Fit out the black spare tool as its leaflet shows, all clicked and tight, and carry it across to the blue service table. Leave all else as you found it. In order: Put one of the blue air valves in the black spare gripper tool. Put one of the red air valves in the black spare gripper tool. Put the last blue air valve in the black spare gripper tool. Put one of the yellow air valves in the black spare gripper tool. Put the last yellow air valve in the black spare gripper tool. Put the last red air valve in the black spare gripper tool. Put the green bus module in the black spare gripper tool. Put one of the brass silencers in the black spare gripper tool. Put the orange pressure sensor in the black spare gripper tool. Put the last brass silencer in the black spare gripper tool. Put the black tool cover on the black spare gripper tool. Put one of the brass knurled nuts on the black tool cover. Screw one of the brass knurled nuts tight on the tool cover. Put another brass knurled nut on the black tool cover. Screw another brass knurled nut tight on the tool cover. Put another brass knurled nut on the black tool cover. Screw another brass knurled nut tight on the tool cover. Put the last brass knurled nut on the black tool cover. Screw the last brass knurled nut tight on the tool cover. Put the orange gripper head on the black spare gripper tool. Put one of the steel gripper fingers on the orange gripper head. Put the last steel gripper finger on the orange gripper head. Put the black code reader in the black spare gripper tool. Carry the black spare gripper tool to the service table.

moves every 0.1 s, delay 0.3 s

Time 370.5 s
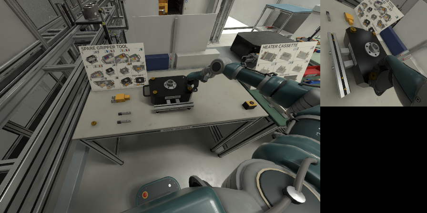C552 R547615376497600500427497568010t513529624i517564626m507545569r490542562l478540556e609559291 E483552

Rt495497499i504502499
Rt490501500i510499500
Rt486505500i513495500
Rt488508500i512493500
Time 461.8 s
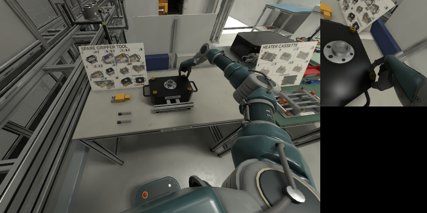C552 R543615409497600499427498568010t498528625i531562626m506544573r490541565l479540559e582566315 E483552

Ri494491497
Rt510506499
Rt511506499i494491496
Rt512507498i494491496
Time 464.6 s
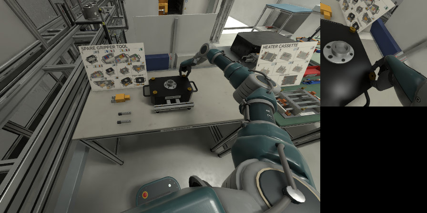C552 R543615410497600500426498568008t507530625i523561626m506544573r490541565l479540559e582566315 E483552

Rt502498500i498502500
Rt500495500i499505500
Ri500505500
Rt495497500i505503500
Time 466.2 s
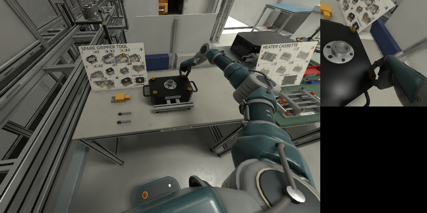C552 R543615410497600500427498568003t503533624i528558626m506544573r490541565l479540559e582566315 E483552

Rt512510497i494490496
Rt511511497i495489496
Rt510512497
Rt503499500i497501500
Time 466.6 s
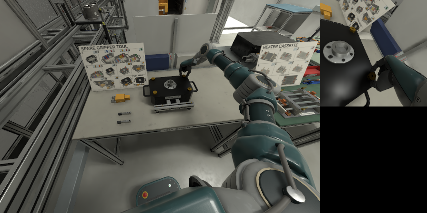C552 R543615409497600499427498568009t508529624i521562626m506544573r490541565l479540559e582566315 E483552

Rt501496500i499504500
Rt501495500i500505500
Rt497496500i503503500
Rt491500500i509500500
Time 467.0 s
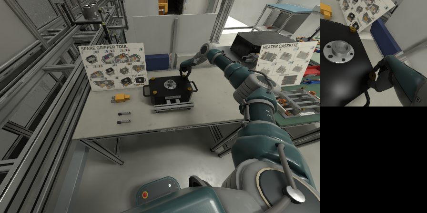C552 R543615409497600500427498568013t515526625i515564626m506544573r490541565l479540559e582566315 E483552

Rt486504500i513496500
Rt486508500i513493500
Rt492508499i507492499
Rt501510499i499491498
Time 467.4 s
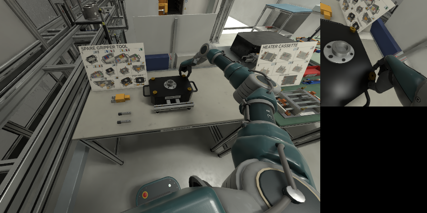C552 R543615409497600499427498568017t509523625i522567626m506544573r490541565l479540559e582566315 E483552

Rt509512499i494488497
Rt510512499i493488497
Rt510506500i494491498
Rt510506499i494491497
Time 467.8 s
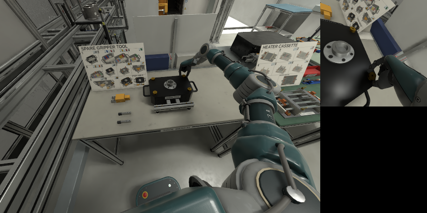C552 R543615409497600499427498568003t500533624i530558625m506544573r490541565l479540559e582566315 E483552

Rt511506499i494491496
Rt512507498i494491496
Rt512508498i493491496
Rt513509497i494490496
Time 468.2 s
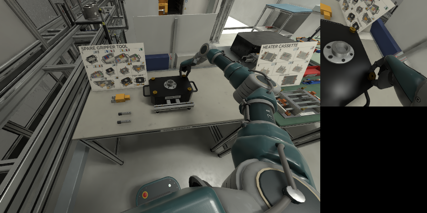C552 R543615410497600500427498568004t503533624i527559626m506544573r490541565l479540559e582566315 E483552

Rt512510497i495489496
Rt511511497i497488496
Ri498488496
Rt502497500i498502500
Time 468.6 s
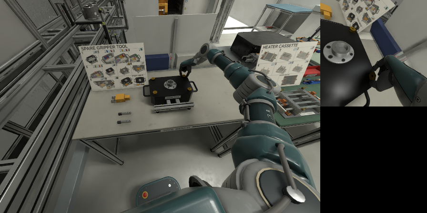C552 R543615410497600500427498568010t509529624i520562626m506544573r490541565l479540559e582566315 E483552

Rt500495500i499505500
Rt499495500i501505500
Rt493498500i506502500
Rt488502500i512498500
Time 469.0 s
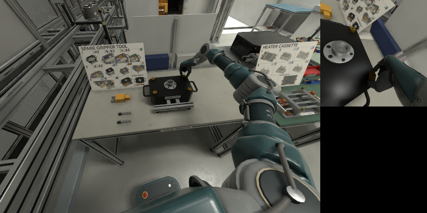C552 R543615409497600500427498568013t515526625i515564626m506544573r490541565l479540559e582566315 E483552

Rt485506500i514494500
Rt490508499i510492499
Rt498509499i503491499
Rt506511499i496489498
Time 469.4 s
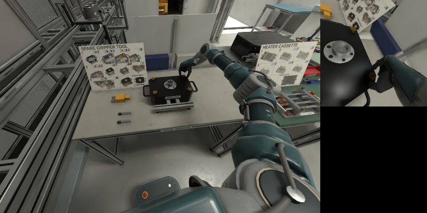C552 R543615409497600499427498568016t505524625i525566626m506544573r490541565l479540559e582566315 E483552

Rt510512499i493488497
Rt510507500i493491497
hold
Rt511507499i494491496
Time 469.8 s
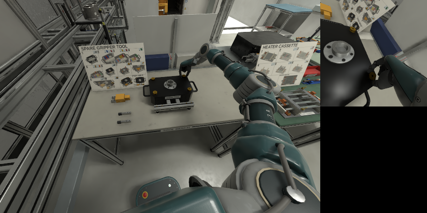C552 R543615409497600499427498568002t501533624i530557626m506544573r490541565l479540559e582566315 E483552

Rt511507498i494491496
Rt512508498i494491496
Rt512509497i494490496
Rt511510497i494489496
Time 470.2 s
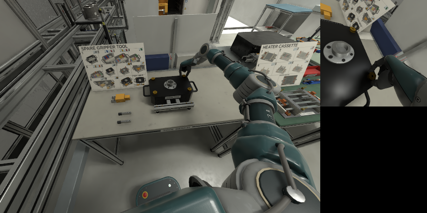C552 R543615410497600500427498568005t504532625i527559626m506544573r490541565l479540559e582566315 E483552

Rt510511496i495489496
Ri497488496
Rt502499500i497502500
R499499498t501496500i499505500
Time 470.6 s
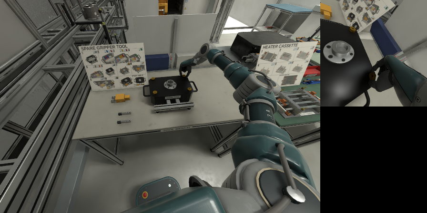C552 R543615410497600500427498568010t512528625i519562626m506544573r490541565l479540559e582566315 E483552

Rt500495500i500505500
Rt496497500i504503500
Rt490500500i510500500
Rt485505500i513495500
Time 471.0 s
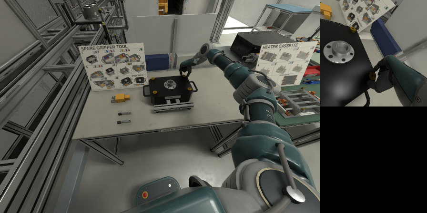C552 R543615409497600500427498568015t515525624i515566626m506544573r490541565l479540559e582566315 E483552

Rt486508500i512493500
Rt494509500i506492500
Rt503511499i498490498
Rt509512499i493487497
